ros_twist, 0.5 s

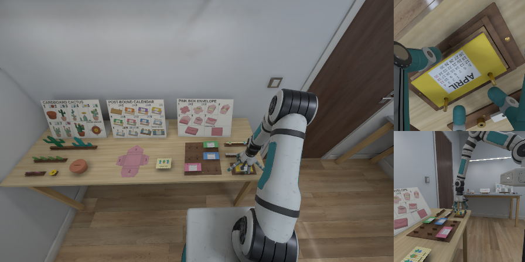R 494 -145 34, 0 0 -100, 100 -1 0, 77, tips 0 -46 147, 109 -35 133, 27 37 147, -27 37 147, -112 -36 130. Base. Camera 22 184 936, 66 -2 -75, -3 -100 0

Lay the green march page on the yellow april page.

twist: {linear: {x: 0.107, y: 0.113, z: 0.059}, angular: {x: 0.00, y: 0.00, z: 0.02}}
gripper: {position: 0.077}
thumb: {thumb_x: 0.000, thumb_y: 0.000, thumb_z: 0.000}
index: {index_x: 0.002, index_y: 0.001, index_z: -0.002}
middle: {middle_x: 0.000, middle_y: 0.000, middle_z: 0.000}
ring: {ring_x: 0.000, ring_y: 0.000, ring_z: 0.000}
little: {little_x: -0.002, little_y: -0.002, little_z: -0.002}
cmd_vel: {linear: {x: 0.000, y: 0.000}, angular: {z: 0.000}}
